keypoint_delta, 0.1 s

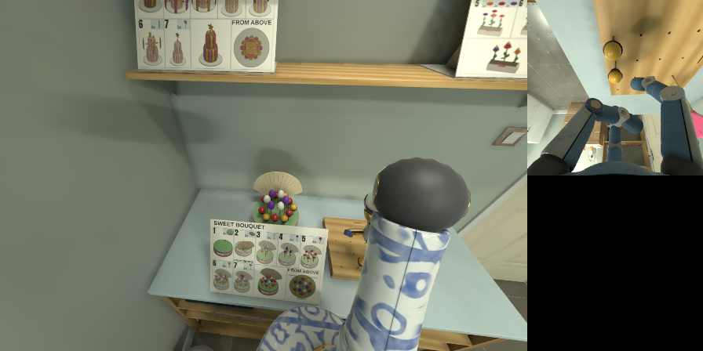R 408 643 348, 33 94 -6, 62 -16 77, 48, tips 0 28 103, 30 17 146, -30 17 147. Base. Camera 1628, 0 64 77, 100 0 0

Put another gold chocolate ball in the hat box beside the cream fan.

R513522489501500495507497501t500500500i500500500m500500500
